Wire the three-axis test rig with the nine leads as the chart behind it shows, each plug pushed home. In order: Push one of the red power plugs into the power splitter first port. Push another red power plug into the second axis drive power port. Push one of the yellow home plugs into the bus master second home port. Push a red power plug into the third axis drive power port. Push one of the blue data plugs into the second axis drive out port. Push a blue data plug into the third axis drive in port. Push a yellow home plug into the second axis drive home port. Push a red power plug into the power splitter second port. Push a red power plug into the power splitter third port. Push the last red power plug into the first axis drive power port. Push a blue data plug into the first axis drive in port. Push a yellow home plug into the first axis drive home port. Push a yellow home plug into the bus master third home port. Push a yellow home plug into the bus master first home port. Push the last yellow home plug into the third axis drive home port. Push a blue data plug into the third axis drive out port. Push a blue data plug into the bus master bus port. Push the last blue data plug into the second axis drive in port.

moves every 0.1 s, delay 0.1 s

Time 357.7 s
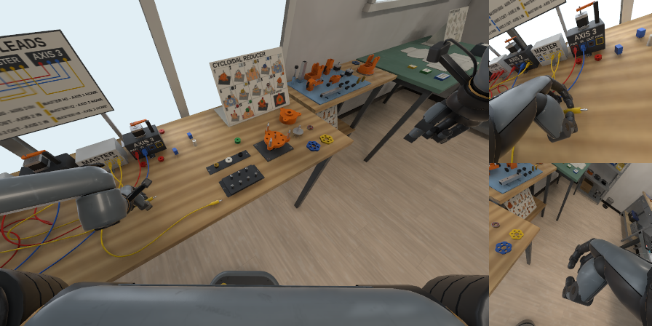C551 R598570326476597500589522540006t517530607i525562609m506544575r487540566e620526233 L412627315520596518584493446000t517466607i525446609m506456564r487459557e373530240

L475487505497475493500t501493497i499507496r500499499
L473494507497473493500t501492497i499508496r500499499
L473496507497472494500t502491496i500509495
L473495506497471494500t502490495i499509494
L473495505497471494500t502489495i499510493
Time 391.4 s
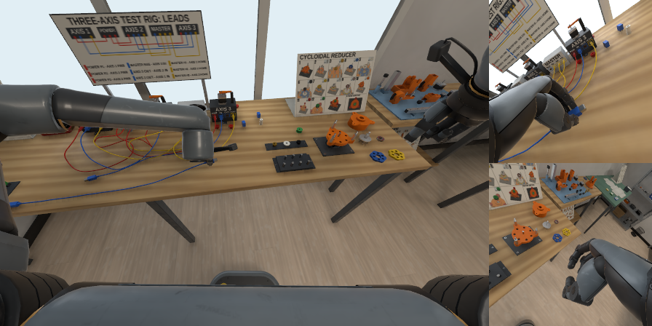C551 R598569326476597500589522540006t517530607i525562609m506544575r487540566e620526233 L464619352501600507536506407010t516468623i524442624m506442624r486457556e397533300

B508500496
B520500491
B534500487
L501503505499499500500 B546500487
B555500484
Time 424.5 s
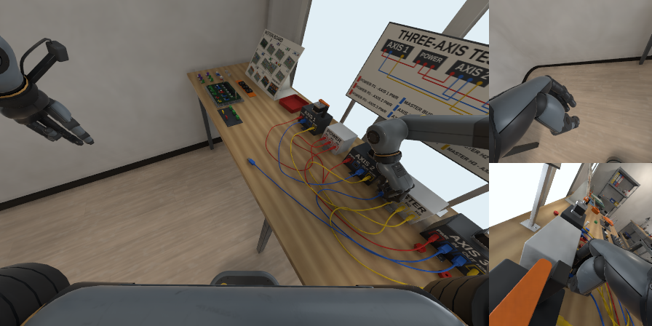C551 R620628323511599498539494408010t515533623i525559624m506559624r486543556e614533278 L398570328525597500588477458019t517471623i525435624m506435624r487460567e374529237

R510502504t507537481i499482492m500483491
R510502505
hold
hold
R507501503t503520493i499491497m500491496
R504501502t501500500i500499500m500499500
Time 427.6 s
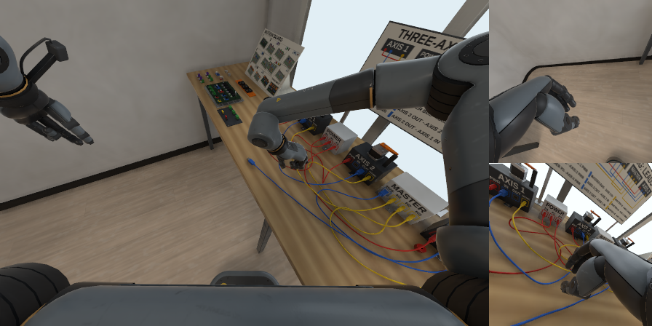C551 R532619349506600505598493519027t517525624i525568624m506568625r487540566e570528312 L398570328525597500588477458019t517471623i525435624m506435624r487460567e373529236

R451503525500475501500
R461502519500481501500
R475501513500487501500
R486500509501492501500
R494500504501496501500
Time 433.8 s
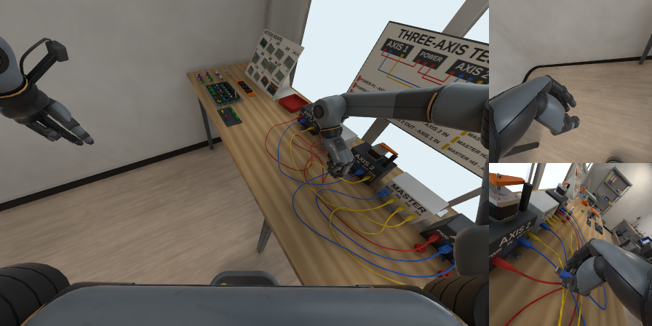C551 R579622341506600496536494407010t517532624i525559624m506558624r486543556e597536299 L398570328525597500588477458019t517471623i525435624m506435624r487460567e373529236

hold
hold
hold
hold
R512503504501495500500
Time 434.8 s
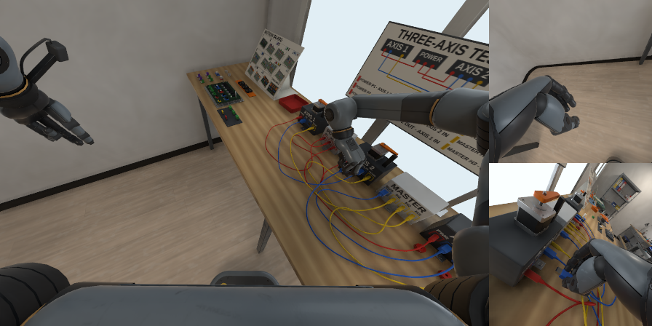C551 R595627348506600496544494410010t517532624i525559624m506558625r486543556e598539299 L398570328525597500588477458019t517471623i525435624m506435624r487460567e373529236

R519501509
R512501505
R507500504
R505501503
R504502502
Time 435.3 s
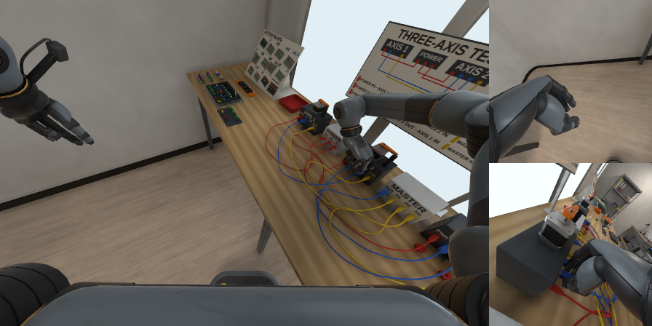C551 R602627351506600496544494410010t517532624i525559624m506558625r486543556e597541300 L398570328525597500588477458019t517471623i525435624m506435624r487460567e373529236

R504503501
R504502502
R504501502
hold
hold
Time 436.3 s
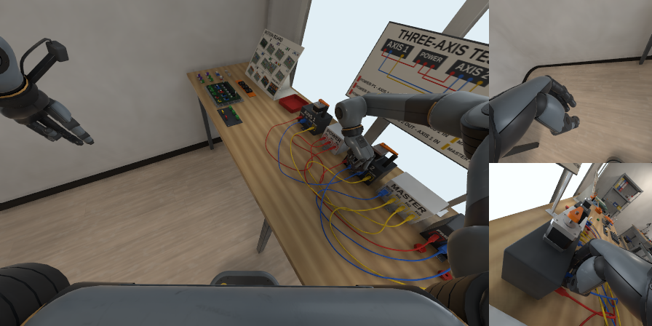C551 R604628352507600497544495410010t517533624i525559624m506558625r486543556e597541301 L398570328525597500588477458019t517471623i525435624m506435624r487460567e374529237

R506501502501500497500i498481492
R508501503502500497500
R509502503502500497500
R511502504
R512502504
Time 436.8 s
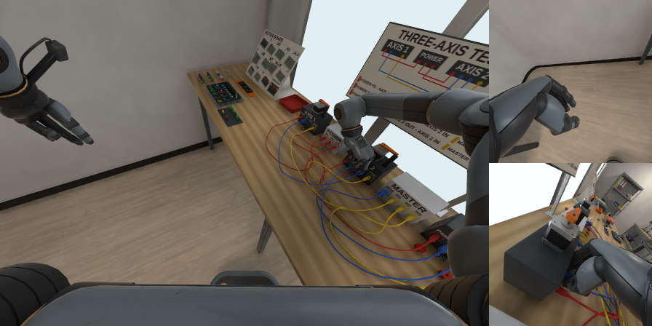C551 R605627353511599499544494410009t516533623i525559625m506558625r486543556e597540302 L398570329525597500588477458019t517471623i525435624m506435624r487460567e374529237

R513503505
R513503505
R513503505
hold
hold
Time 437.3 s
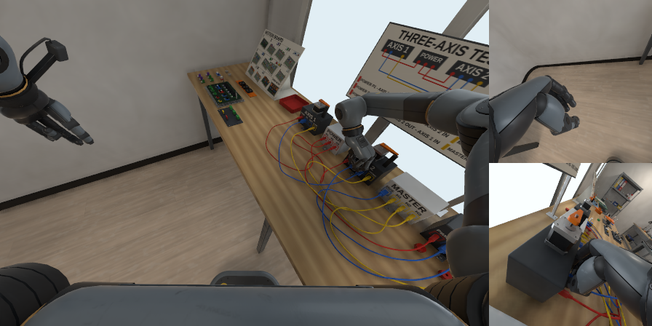C551 R607627354511599498543494410009t516533623i525559625m506558625r486543556e597541302 L398570329525597500588477458019t517471623i525435624m506435624r487460567e374529237

R508502503t503521493i499490497m500490496
R505502501t500501500i500499500m500499500
R504501501t500499500i500501500m500501500
R502501500t500499500i500502500m500502500
Rt500499500i500503500m500503500
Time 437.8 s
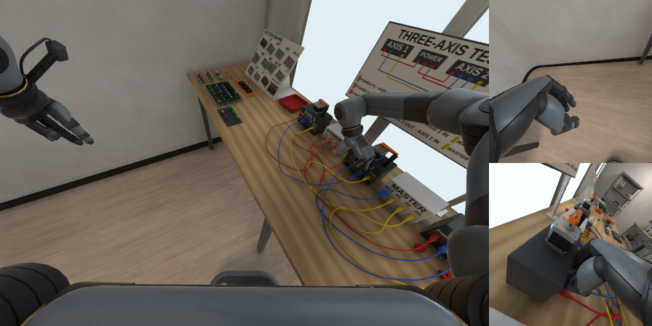C551 R605627353512599499543494410013t516530624i525560625m506558625r486543556e596540301 L398570328525597500588477458019t517471623i525435624m506435624r487460567e374529236

Rt500498499i500503500m500504500
Rt500497499i501505499m500507500r500498504
R503501500t501498499i501506499m500508500r500497506
Rm500508501r500497506
R503500500i500505501m500508502r500499506
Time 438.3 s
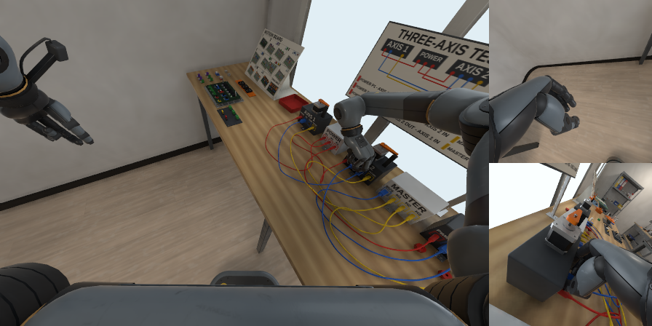C551 R605627353512599499544494410017t516529623i525564624m506562623r487540562e596540301 L398570328525597500588477458019t517471623i525435624m506435624r487460567e374529236

R502492499t501498501r500500505
R499482498i500503501
R488473494t500500501m500502501
R474469488t500501500m500497499
R461471481i500498500
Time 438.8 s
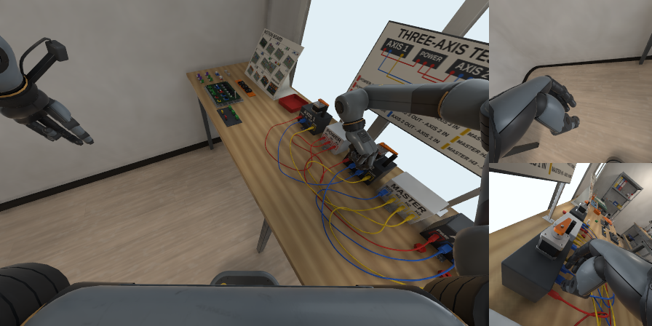C551 R599617351511599500544495410024t517528624i525568625m506568625r487540566e598533298 L398570328525597500588477458019t517471623i525435624m506435624r487460567e373529236

R454473475t500501500i500497500m500496500
R459467471m500498500 L499500499
R468460470i500498500
R478460473 L501499500
R485466478e505484486
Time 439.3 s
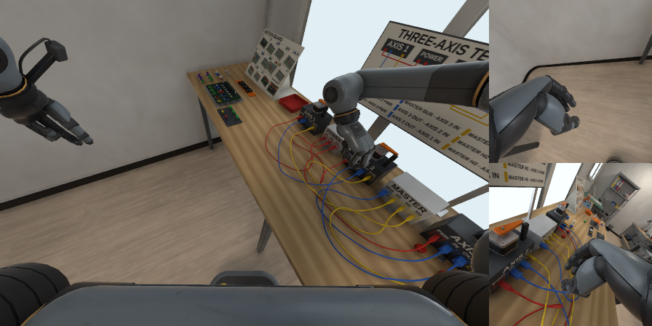C551 R581599337512599501544495410019t517529624i525565625m506564624r487540566e602523290 L398570328525597500588477458019t517471623i525435624m506435624r487460567e373529236

R491477485
R494486492
R497493496
hold
hold
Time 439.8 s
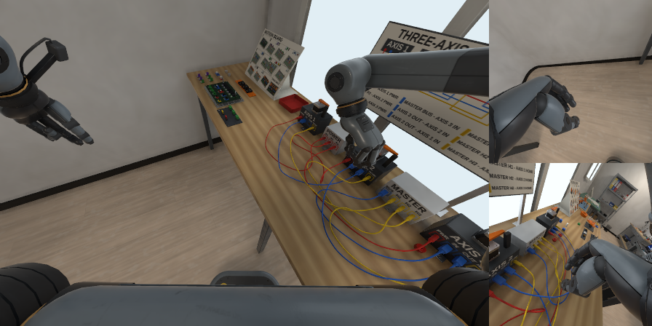C551 R578592332511599500544495410019t517529624i525564625m506564624r487540566e603520286 L398570328525597500588477458019t517471623i525435624m506435624r487460567e373529236

hold
hold
hold
hold
hold
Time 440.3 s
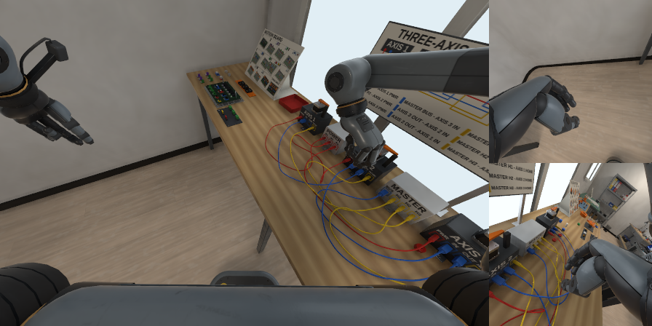C551 R578592332511599499544494410019t517529624i525564625m506564624r487540566e603520286 L398570328525597500588477458019t517471623i525435624m506435624r487460567e373529236

hold
hold
hold
hold
hold
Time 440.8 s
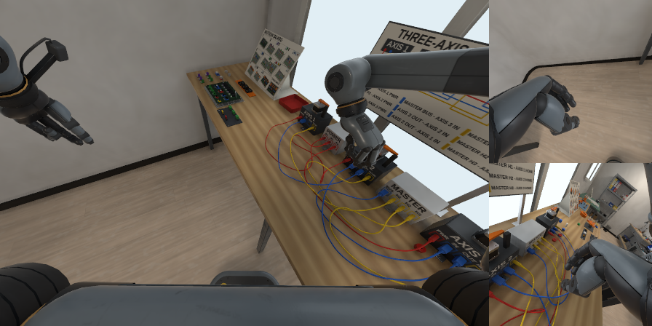C551 R578592332511599499544494410019t517529624i525564625m506564624r487540566e603520286 L398570328525597500588477458019t517471623i525435624m506435624r487460567e373529236

done
